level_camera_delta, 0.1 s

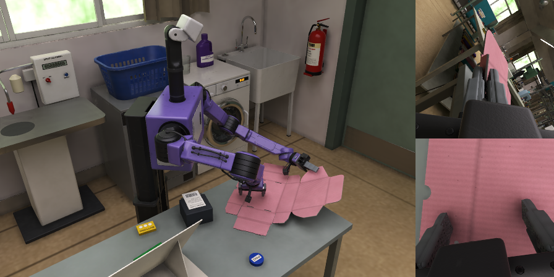R 181 1068 1382, 6 86 50, 99 0 -12, 94. L 495 993 1447, 53 -8 -84, -59 -75 -30, 8. Base. Camera 1889, -1 49 87, 100 3 0

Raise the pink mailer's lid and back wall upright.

R500507500500500501501 L485483499500514489501 B500500500
